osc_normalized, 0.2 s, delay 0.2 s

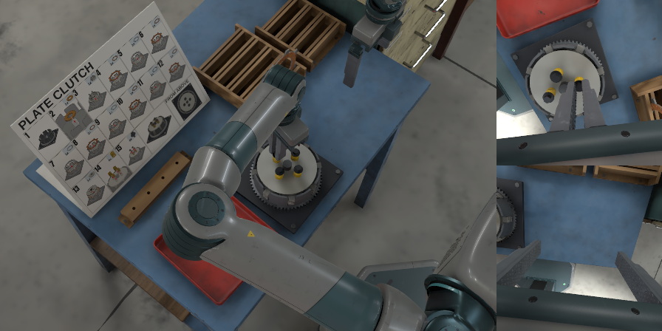R 511 -245 979, 0 0 -100, 0 -100 0, 128. L 551 26 892, 0 0 -100, 98 -22 0, 11. Camera 191 574 2140, 28 -34 -90, -77 -63 0

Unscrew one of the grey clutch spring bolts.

[0.000, 0.000, 0.000, 0.000, 0.000, 0.000, -1.00, 0.000, 0.000, 0.000, 0.001, 0.002, -0.218, 0.59]
